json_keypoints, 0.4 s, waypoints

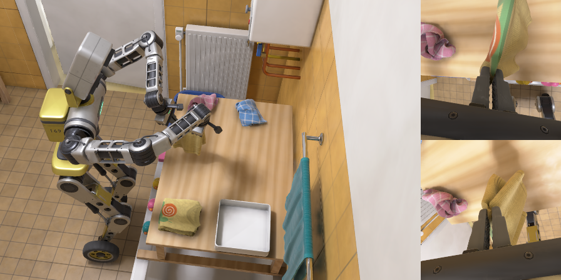R 534 -12 1051, 0 37 -93, -31 -88 -35, 6. L 418 29 1051, 37 23 -90, -31 -88 -36, 6. Base. Camera 529 -1216 2484, 3 62 -78, 100 1 4
{"right": {"points": [534.7, -56.6, 1162.2, 538.3, -0.6, 1055.4, 530.2, -23.4, 1046.2]}, "left": {"points": [373.6, 1.2, 1159.0, 414.3, 17.5, 1046.6, 422.4, 40.5, 1055.9]}, "base": [0.0, 0.0, 0.000]}

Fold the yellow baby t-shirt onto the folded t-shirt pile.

{"right": {"points": [532.1, -87.5, 1163.3, 547.2, -33.3, 1056.6, 535.9, -52.2, 1048.0]}, "left": {"points": [384.1, 0.2, 1160.3, 429.4, 9.8, 1049.0, 440.6, 28.8, 1057.7]}}
